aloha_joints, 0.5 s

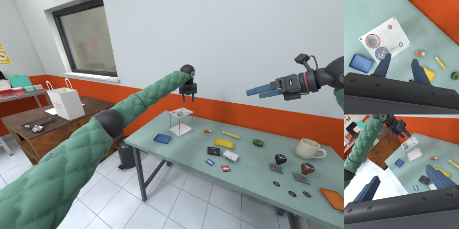R joints -6 67 55 137 -85 79 30, 499 -487 1227, 79 37 -48, 28 -92 -27, 110. L joints 89 -13 -67 54 -115 88 40, 898 -382 1076, 29 -22 -93, -40 -91 9, 49. Torso joints 580. Camera 148 -35 1370, 86 -26 -44, -29 -96 0
[1.551, -0.229, -1.168, 0.940, -2.007, 1.544, 0.705, 0.45, -0.099, 1.170, 0.960, 2.391, -1.490, 1.386, 0.518, 1.00, 0.580]

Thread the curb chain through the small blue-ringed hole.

[1.563, -0.215, -1.160, 0.970, -1.996, 1.564, 0.720, 0.45, -0.099, 1.170, 0.960, 2.390, -1.490, 1.385, 0.518, 1.00, 0.580]
